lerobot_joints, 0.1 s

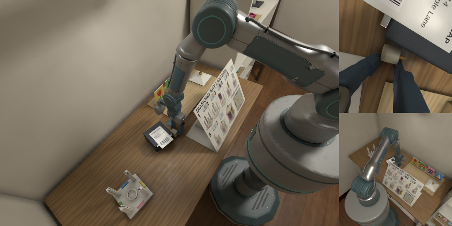R joints -19 61 102 21 16 86, 524 196 20, -1 10 -99, 100 5 -1, 35. Torso joints 330. Base. Camera 178 533 823, 44 -40 -80, -76 -65 -9
{"j1.pos": -18.9, "j2.pos": 61.3, "j3.pos": 101.8, "j4.pos": 21.1, "j5.pos": 16.4, "j6.pos": 85.7, "grip.pos": 39, "t1.pos": 329.9, "forward.pos": 0.0, "left.pos": 0.0, "turn_left.pos": 0.0}

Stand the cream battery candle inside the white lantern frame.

{"j1.pos": -17.7, "j2.pos": 60.6, "j3.pos": 102.3, "j4.pos": 20.8, "j5.pos": 16.8, "j6.pos": 84.9, "grip.pos": 32, "t1.pos": 329.9, "forward.pos": 0.0, "left.pos": 0.0, "turn_left.pos": 0.0}
